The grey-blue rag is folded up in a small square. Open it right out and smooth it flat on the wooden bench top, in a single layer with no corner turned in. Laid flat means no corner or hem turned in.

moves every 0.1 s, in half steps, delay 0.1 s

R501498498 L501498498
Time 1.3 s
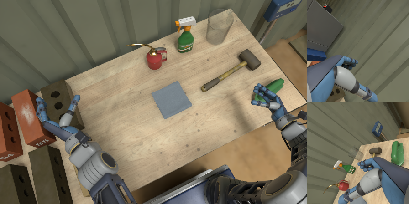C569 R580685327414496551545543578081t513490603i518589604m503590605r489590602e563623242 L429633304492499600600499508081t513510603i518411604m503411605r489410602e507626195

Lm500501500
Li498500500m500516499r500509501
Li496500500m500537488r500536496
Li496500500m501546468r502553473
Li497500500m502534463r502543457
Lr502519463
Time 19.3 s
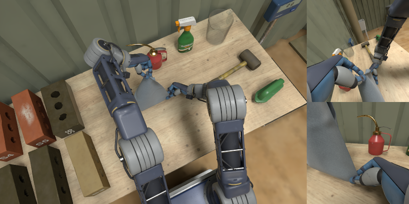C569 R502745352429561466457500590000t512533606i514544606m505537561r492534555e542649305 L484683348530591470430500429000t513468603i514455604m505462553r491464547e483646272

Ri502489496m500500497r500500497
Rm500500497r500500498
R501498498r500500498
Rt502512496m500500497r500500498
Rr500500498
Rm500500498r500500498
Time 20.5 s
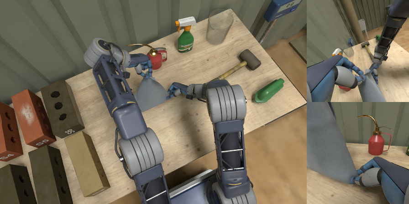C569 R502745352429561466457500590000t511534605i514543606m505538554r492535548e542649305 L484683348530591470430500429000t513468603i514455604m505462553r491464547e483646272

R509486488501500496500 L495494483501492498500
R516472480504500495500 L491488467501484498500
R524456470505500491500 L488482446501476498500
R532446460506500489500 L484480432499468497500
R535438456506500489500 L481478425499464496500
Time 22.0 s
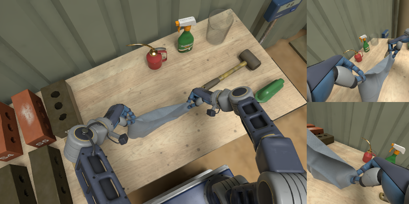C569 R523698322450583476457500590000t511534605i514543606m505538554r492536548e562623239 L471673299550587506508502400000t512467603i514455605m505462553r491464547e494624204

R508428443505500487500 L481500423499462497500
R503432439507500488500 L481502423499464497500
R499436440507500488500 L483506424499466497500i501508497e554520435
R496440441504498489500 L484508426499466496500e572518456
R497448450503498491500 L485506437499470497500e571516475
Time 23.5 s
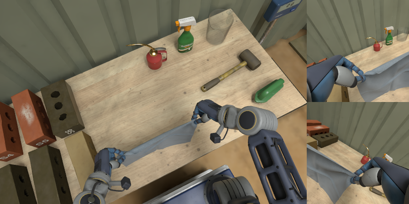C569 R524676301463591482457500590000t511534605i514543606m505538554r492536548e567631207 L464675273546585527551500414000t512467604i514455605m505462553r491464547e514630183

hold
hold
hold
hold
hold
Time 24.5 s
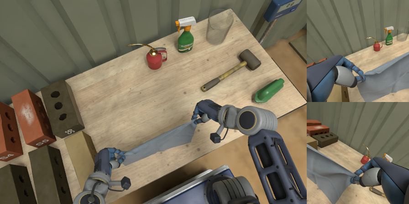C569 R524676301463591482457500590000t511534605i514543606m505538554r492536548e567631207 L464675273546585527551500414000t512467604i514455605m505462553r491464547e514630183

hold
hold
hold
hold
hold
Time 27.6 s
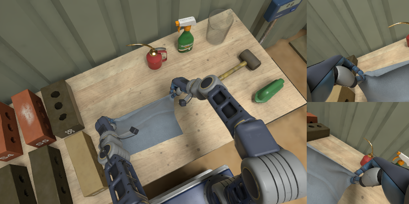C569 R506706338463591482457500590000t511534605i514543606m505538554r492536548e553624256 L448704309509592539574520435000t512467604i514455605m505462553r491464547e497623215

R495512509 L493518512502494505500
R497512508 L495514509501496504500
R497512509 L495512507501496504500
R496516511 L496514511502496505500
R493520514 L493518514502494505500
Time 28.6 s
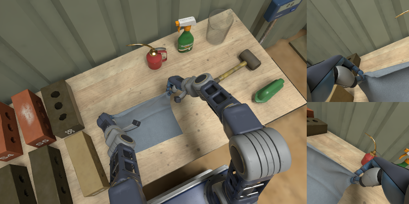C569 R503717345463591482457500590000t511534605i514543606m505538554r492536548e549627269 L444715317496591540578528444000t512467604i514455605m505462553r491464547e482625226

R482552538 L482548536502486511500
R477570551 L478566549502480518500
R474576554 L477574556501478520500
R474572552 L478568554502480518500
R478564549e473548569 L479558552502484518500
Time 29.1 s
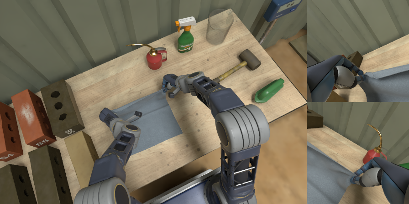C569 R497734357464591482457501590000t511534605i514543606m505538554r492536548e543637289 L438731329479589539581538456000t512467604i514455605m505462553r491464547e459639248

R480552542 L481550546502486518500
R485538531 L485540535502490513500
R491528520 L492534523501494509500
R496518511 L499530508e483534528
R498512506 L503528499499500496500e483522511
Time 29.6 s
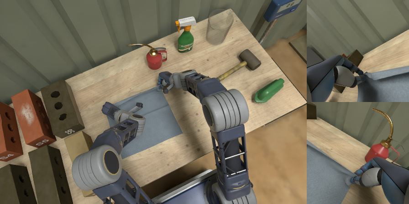C569 R492746366463591482457500590000t511534605i514543606m505538554r492536548e539645299 L434743339465586537580548464000t512467604i514455605m505462553r491464547e453652264

R500508500 L502520494495504485500e485506494
R501504498 L501516496491506478500e485494482
R501502498 L501512496488506474500
R501502498 L501508496490508475500
R500500500 L501504496492506480500
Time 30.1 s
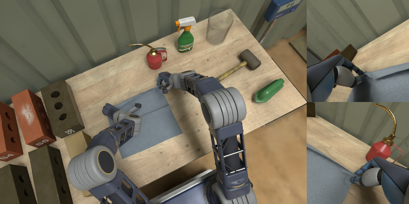C569 R492748367463591482457500590000t511534605i514543606m505538554r492536548e539647301 L434748338481593532585532458000t512467604i514455605m505462553r491464547e450651259

L501504496494504487500
hold
Li502509497
L501504498501500498500
hold
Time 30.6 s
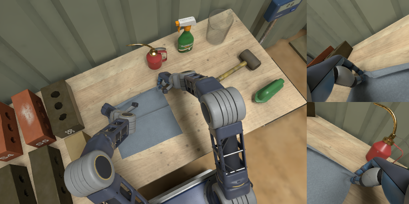C569 R492748367463591482457500590000t511534605i514543606m505538554r492536548e539647301 L435749338489595530586524455000t512466604i514454605m505462553r491464547e449650258

hold
L501504498495504492500
L500504500487508483500
L497504501485508477500
L497502501487510478500
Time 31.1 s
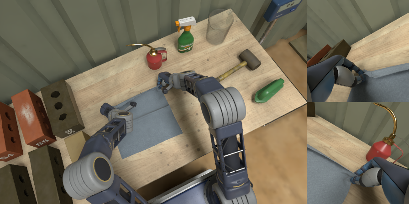C569 R492748367463591482457500590000t511534605i514543606m505538554r492536548e539647301 L434749338498597525586514451000t512466604i515455605m505462553r491464547e449649256

R500500500 L497502501487510478500
L497502501487508478500e489504494
R499498502 L494500504491506484500t501495499i500506498m500500502r500500502
R501498503 L492500505495504492500t501502500i499498500m500500505r500502505
R501500504 L492500505499500497500t500507500i498493500m500501509r500501505
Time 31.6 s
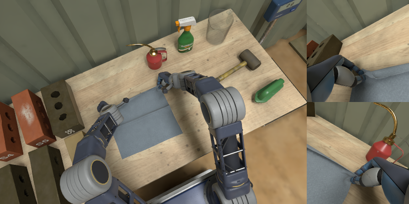C569 R492748368463591482457500590000t511534605i514543606m505538554r492536548e539647301 L434749339517598514583494445000t512467604i514455605m505462554r491464548e447649254

R500500506 L490500503501500503500i498492500r500501505
R500498506 L490500503t500510500i498488500r500501504
R500498506 L492500504501500503500t500509500i498488500
R498500506 L492500504t500510500i499487500r500500502
R499500504 L492500504501500503500t500510500i499487501
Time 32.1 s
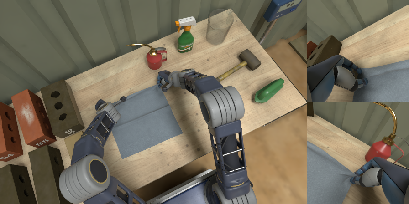C569 R492749370463591482457500590000t511534605i514543606m505538554r492536548e538648302 L431749341516598515583495445012t513479604i513445604m505463562r491467555e447650255

L490500503t500508500i499488501
L493500502t500503500i499490501
L494500500t500494500i500499501
L496500499500498500500t501488499i501506500m500500498r500500498
Lt500498500i500500501m500500501r501500500
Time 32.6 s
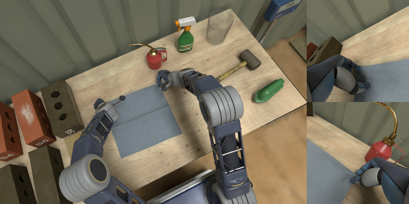C569 R491749370463591482457500590000t511534605i514543606m505538554r492536548e538648302 L430749342515598515583496444019t513483604i513439605m505463562r491466556e446651255

Lt500496500i500504500m500500499r500500499
Lt500494499i500506499m500500497r500500498
Lt500495499i500504499m500500497
Lt500497500i499501500m500500497r500500498
Lt500500501r500500498
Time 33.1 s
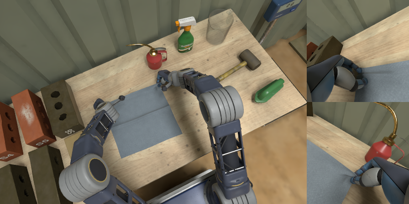C569 R491749370463591482457500590000t511534605i514543606m505538554r492536548e538648302 L429749342515598515583496445007t513475603i514447604m505463558r492466552e446651255

R502500501t502509497i501491497m500500501 Lt500501501i499498501
R501500503t502505498i500496498m500499504r500499503 L500498500t499503501i499497501m500500502r500500501
R501500504t502494499i499508500m500498506r500498506 L499498502t499509500i499491501m500500502r500500503
R501500504t502494499i499509500m500499507r500498506 L499500502t499506500i499492501r500500504
R499500504t502491499i499514499m500500505r500500505 L499500502t500508500i499488501m500500502
R499498504t501491500i499508500m500500502 L499500502i500489500
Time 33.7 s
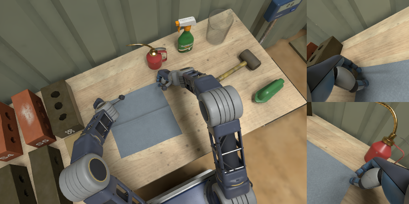C569 R491749372463591482457500590001t513529604i513549605m505536561r492533554e538649303 L429749342515598515584496445016t512482604i513442605m505463559r492466555e446651256

R503494503t500491500i499507500m500500501r500500501 L499496502501500503500i500489500m500500502
R508490503t500495500 L500492500504498506500i500492500m500500502
R518480504 L503478497508494514500
R528472504499498502500 L502466494512492519500i500502500
R541460498499496504500 L505454487516490525500i500504500
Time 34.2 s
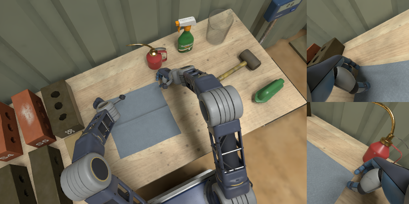C569 R494746373463591482457500590014t513520604i513558605m505536562r492534555e539648302 L429746343507598519585504448027t512486604i513430605m505464562r492466556e450648255

R552448487498496506500 L508446477518490528500i500504500
R561440478495494509500 L512438466518490528500
R566436471493492512500 L513436460516490527500
R568434465493490512500 L512436455516490527500i500501500
R570432466493490512500 L512436455516490527500
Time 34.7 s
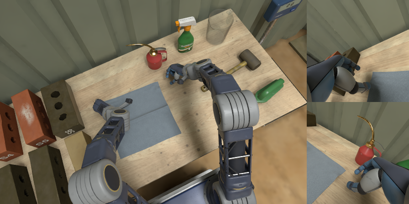C569 R508732368457587477452500588015t513520604i513558605m505536562r492534555e549640294 L430731335481592534585533458025t512486604i513434605m505464562r492466556e461638248

R570434466491490512500 L512438455516488527500e537472473
R565436468492492510500 L513440458514490526500e535476474
R552446474495494509500 L511450466511492521500
R537462481497494508500 L506466477508494514500
R521480489 L503482486504496508500
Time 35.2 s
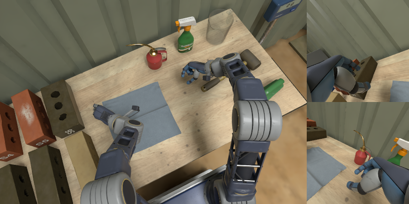C569 R524716360452582469446500584015t513520604i513558605m505536562r492534555e556635287 L432716326459581542578555471025t512486604i513435605m505464562r492466556e470632242

hold
L501496496
R501498498
hold
R491506501502502501500
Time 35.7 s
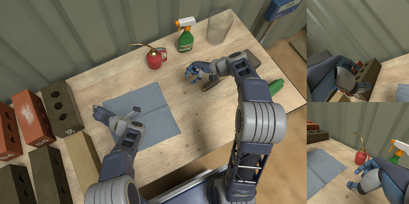C569 R526714359451581468445500583015t513520604i513558605m505536562r492534555e557634287 L432714325456579542577557472025t512486604i513435605m505464562r492466556e470632242

R474518507506506502500
R453532517511510506500
R433544525516514508500
R421554529520516509500
R419556530523518508500
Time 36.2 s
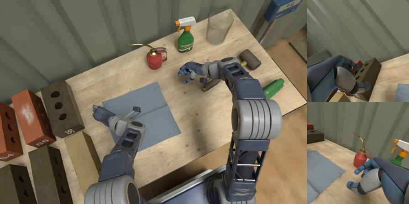C569 R514722364445581479452490587015t513520604i513558605m505536562r492534555e553638292 L432714325457579542577557472025t512486604i513435605m505464562r492466556e470632242

R421556531523518508500e464532540
R419556528520518509500
R429558525516516508500
R443558522513512505500
R460554517509508503500
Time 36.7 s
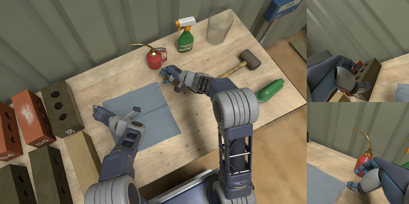C569 R494738373438578502466472590015t513520604i513558605m505536562r492534555e543648303 L432714325457579542577557472025t512486604i513435605m505464562r492466556e471632242

R472550511
R485536505
R496520501500500500500
R499508504
R499504508
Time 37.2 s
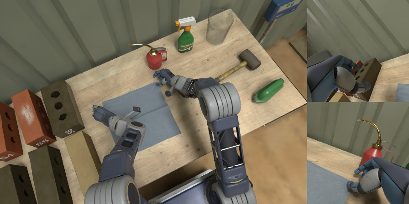C569 R488748376437578505469469590014t514521604i513558605m505536562r492534555e539654308 L432714325457579542577557472025t512486604i513435605m505464562r492466556e471632241

R498502512t497499501
R498502510t496498501
R500498506t495498501
R501494503t494498500
R507482498t494498500
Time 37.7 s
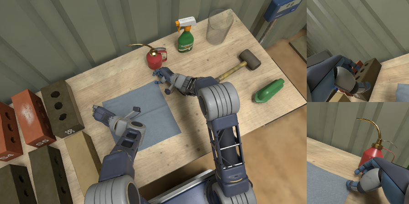C569 R488748378437578505469469590014t515520605i513558605m505536562r492534555e539655309 L432714325457579542577557472025t512486604i513435605m505464562r492466556e471632242

R516462497t495498500
R537448492498498499500t499500500
R564446483494494500500t502501500
R585446478492492499500
R594446477492492499500
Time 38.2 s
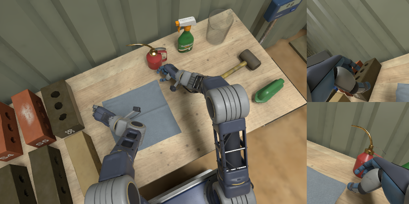C569 R498738376437578501466471590015t511520605i513558605m505536562r492534555e547646302 L432714325457579542577557472025t512486604i513435605m505464562r492466556e471632241

R596446476490492498500
R596448476490492498500
R594448475490492498500
R594448475491492501500
R594446475491492501500
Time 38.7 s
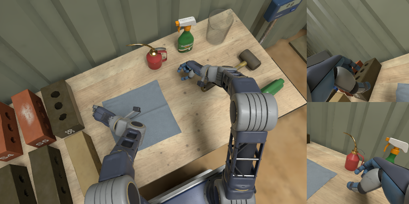C569 R523724370439578490460480589015t512520605i513558605m505536562r492534555e559638293 L432714325457579542577557472025t512486604i513435605m505464562r492466556e471632242

R596448476490492498500
R582454479492492499500
R564466483494494500500
R538478488
R517488495498498499500
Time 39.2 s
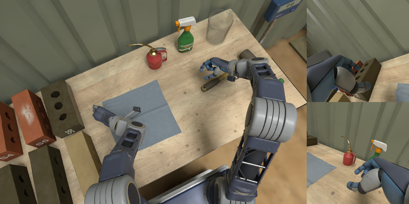C569 R544713364440578481455486588015t512520605i513558605m505536562r492534555e564636288 L432714325457579542577557472025t512486604i513435605m505464562r492466556e471632242

hold
hold
hold
hold
hold
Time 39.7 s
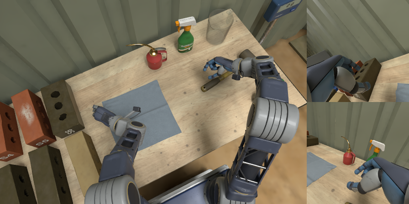C569 R545712364440578481454487588015t512520605i513558605m505536562r492534555e565636288 L432714325457579542577557472025t512486604i513435605m505464562r492466556e471632242

R499498497
hold
R499498497
hold
hold
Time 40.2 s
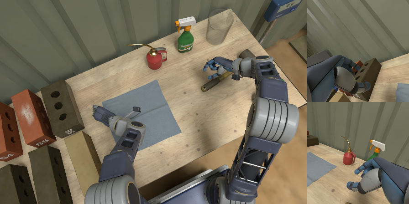C569 R545712364440578480454487588015t512520605i513558605m505536562r492534555e564636288 L432714325457579542577557472025t512486604i513435605m505464562r492466556e471632242

done
